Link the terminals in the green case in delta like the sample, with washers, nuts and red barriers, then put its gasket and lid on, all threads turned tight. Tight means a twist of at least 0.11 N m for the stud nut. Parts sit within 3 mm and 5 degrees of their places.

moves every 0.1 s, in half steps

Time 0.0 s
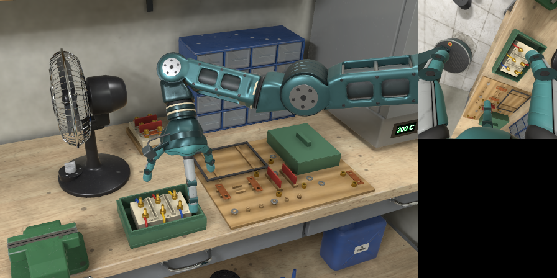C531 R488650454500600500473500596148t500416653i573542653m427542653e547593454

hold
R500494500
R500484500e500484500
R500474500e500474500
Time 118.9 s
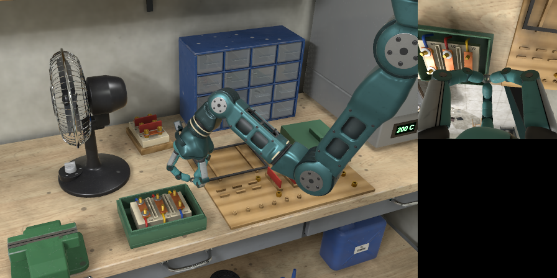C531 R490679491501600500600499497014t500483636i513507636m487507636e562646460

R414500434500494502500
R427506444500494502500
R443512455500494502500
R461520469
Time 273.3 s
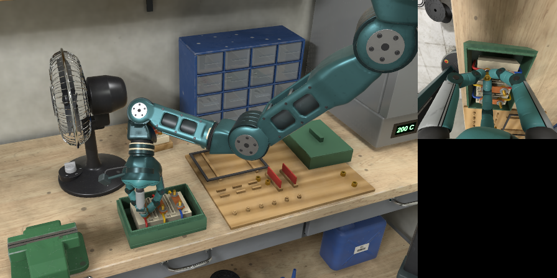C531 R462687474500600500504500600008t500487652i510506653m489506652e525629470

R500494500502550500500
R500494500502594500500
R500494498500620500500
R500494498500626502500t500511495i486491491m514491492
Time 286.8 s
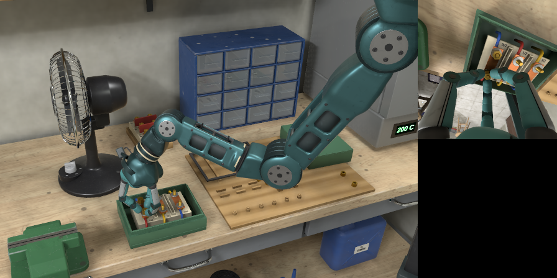C531 R462686474500600500598500520013t500486650i513507650m486508650e542642461

hold
hold
R502500498500450500500
R502500500500402500500
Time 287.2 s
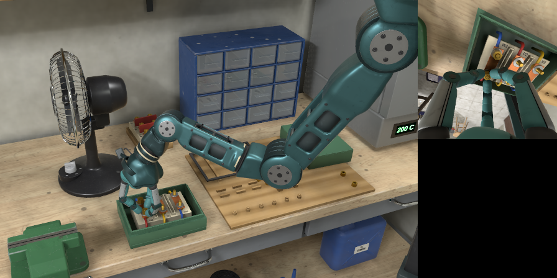C531 R463687474500600500595500531013t500485650i513507650m486508650e541642461

R498500502500376500500t500501500
R498500502500374500500t500495502i503502502m498501502
R498500500498374500500m500500502
R498500498498384500500i503502502
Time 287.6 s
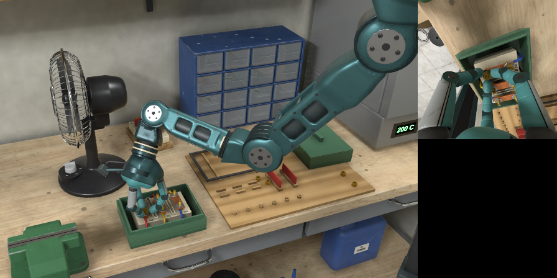C531 R463687474500600501537499593019t500481652i515508652m485509652e531634468

R498498498498424500500m503498501
R500498500500478500500m504498500
R500500502500544500500m505497500
R502500502500594500500t500503499i495497498m505497497
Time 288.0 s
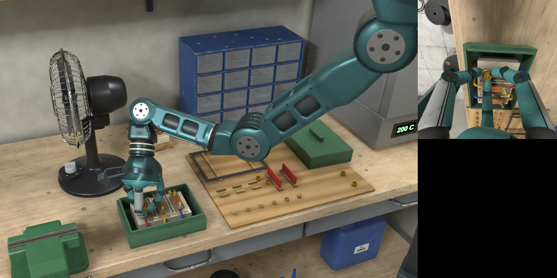C531 R462687474500600500516500599019t500480652i516509653m487508653e527631469

R502500500500620500500t500509497i488493494m512493493
R500500498500626500500t500511496i485492492m514492491
R497500495502626502500t500506497i492496495m508495494
R496498497502610502500t500501500i500500499m500500499
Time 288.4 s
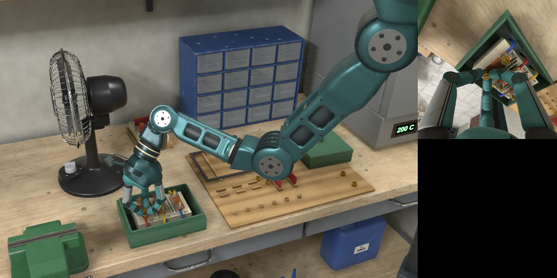C531 R463687474501600500585499552011t500484651i511506651m490506651e539640463

R496498497502528502500t500497501i505503502m494503501
R496498499500438500500t500496501i506503502m494504501
R498500502500386500500t500497501i505503502m494503501
R497500504500374502500t500502501i499499501m502499501
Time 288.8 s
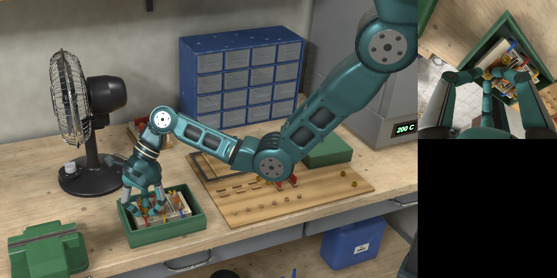C531 R463687474501600500573499568022t500480652i517510652m484510652e537639465

R498500502500374502500t500504500i496498500m504498500
R498498500500384500500t500505500i495497500m505497500
R498498498498424500500t500505500i495497500m505497500
R500498498498478500500t500505500i495497500m501500500
